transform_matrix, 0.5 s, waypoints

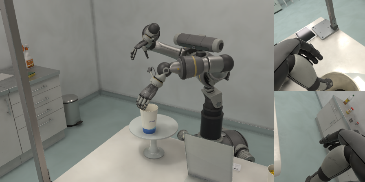R 576 13 473, 0 0 -100, 100 0 0, 81, tips 13 -10 103, 18 89 104, 3 90 105, -11 90 102, -24 88 86. L 665 462 364, 14 -32 -94, -80 -59 8, 42, tips 13 -12 104, 18 -67 105, 3 -67 105, -10 -67 102, -23 -69 92. Camera 919 1627 930, -18 -91 -38, -98 20 -4
right matrix: -0.001 1.000 0.000 0.576 1.000 0.001 0.000 0.013 0.000 0.000 -1.000 0.473; gripper: 0.081; thumb: 0.013 -0.010 0.103; index: 0.018 0.089 0.104; middle: 0.003 0.090 0.105; ring: -0.011 0.090 0.102; little: -0.024 0.088 0.086
left matrix: 0.579 -0.803 0.138 0.665 -0.741 -0.589 -0.321 0.462 0.339 0.084 -0.937 0.364; gripper: 0.042; thumb: 0.013 -0.012 0.104; index: 0.018 -0.067 0.105; middle: 0.003 -0.067 0.105; ring: -0.010 -0.067 0.102; little: -0.023 -0.069 0.092

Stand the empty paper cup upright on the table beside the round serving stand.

right matrix: -0.001 1.000 -0.001 0.576 1.000 0.001 0.000 0.014 0.000 -0.001 -1.000 0.473
left matrix: 0.577 -0.805 0.137 0.664 -0.740 -0.587 -0.329 0.461 0.345 0.088 -0.935 0.349; gripper: 0.033; thumb: 0.013 -0.017 0.104; index: 0.018 -0.062 0.105; middle: 0.003 -0.062 0.105; ring: -0.010 -0.062 0.102; little: -0.023 -0.062 0.092
